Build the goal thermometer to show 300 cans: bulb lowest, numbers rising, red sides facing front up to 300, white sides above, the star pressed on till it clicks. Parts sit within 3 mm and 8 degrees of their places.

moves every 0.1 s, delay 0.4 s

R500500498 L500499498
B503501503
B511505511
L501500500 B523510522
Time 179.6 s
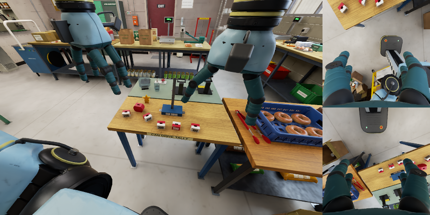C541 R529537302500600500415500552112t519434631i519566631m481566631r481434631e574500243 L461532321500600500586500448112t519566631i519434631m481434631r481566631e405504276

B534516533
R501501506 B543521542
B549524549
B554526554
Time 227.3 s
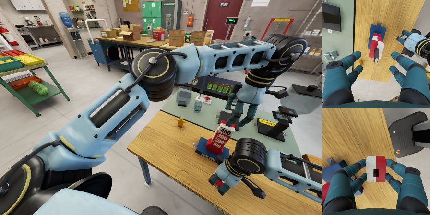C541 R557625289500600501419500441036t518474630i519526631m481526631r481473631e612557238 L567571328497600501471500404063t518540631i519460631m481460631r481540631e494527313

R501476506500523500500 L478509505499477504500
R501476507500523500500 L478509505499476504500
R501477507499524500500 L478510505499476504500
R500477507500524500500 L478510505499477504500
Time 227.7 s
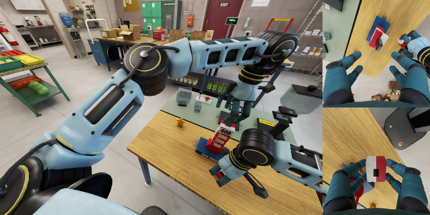C541 R558616291500600501406500466036t518474630i519526631m481526631r481473631e612553238 L560570330492600500499500400063t518540631i519460631m481460631r481540631e489525316

R501477507500523500500 L479511505498477504500
R501476507500523500500 L479511506498477504500
R502477507500523500500e496487504 L480512507498477504500
R501477507500523500500 L480511508498477504500
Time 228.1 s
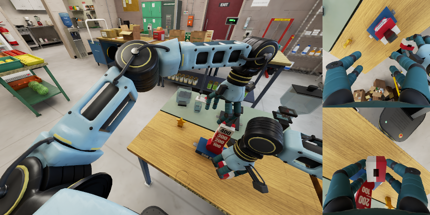C541 R558608294500600501400500494036t518474630i519526631m481526631r481473631e612550239 L552574332488599496527500404063t518540631i519460631m481460631r481540631e484524320

R501477507500523500500 L481512509497477503500
R501477508500523500500 L482512511497477503500e489504507
R501477508500524500500 L483512511497477503500
R501477508500524500500 L484512513497477503500
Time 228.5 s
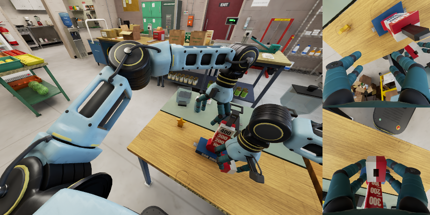C541 R559600296500600500403500522036t518474630i519526631m481526631r481473631e611547240 L545578334485598490553500415063t518540631i519460631m481460631r481540631e479525323

R501477507500523500500 L485512514497477503500
R502477507500523500500 L487513515497477502500
R502477508500523499500 L488513516497477502500
R502477508500523499500e493486505 L489513516497477502500
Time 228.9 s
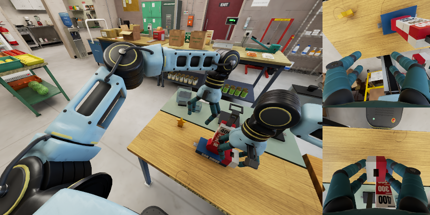C541 R560592299500600500413500549036t518474630i519526631m481526631r481473631e609542241 L539582338485597482575500434063t518540631i519460631m481460631r481540631e474526326

R502477509500523500500e493486504 L490512517496477501500
R502477509501523500500 L492512518496476501500
R502478509501524500500 L493512519496477501500
R502478510501523500500 L495512519497477501500
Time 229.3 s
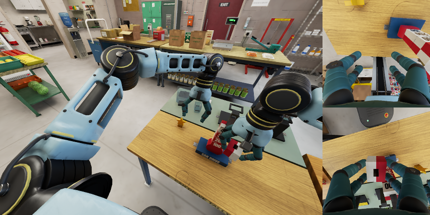C541 R561584302500600500430500572036t518474630i519526631m481526631r481473631e608539242 L535587343488596475590500457063t518540631i519460631m481460631r481540631e470529329

R503479511500523500500 L496512519497477500500
R503479511500523500500 L497511519497477500500
R503480512500524500500 L497511520496477499500
R504481513501524500500 L497511520496477499500
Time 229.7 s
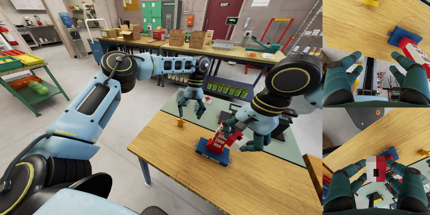C541 R562576305500600500453500588036t518474630i519526631m481526631r481473631e605534244 L532591349495594467599500485063t518540631i519460631m481460631r481540631e468533331

R504482514501523500500 L497512519496476499500
R504483515500523499500e487489508 L498512518497476499500
R505484516500523499500e485489510 L498514518497476499500
R505485518501523500500e485490511 L498514517497477498500
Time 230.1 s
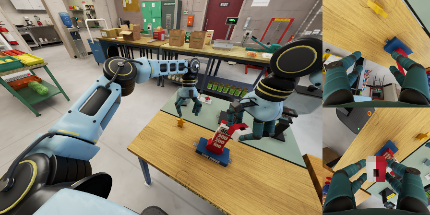C541 R563569310500600500480500598036t518474630i519526631m481526631r481473631e602530246 L532595356505593463599500513063t518540631i519460631m481460631r481540631e466537333

R505488519501523500500 L498515516497477498500
R506491520501523500500t500515496i500476491m500476491 L498516515497477498500
R506495518500521500500 L498517514497477497500
R505497517501519500500 L498518512498477497500e488508504
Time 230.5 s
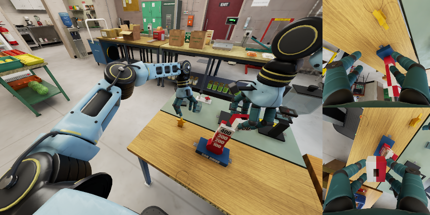C541 R564563315500600500509500600036t518474630i519526631m481526631r481473631e598527249 L531600364517591461591500541063t518540631i519460631m481460631r481540631e464541334

R504499513501515499500 L498519510498477497500e486506503
R503500510501512499500 L498520508498477497500e485504502
L498519505498478497500
L499517503499481497500
